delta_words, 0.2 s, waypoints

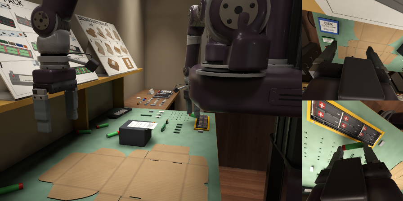R 225 321 1200, 9 99 -7, 38 -10 -92, 64. L -218 164 537, 0 100 0, 25 0 97, 94. Base. Camera 384, 0 21 98, 100 -1 0

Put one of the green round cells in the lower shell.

R right 62 down 7 away 11 tipaway 5 cw 33 tipleft 4 close 10 L near 1 tipaway 0 B500500500
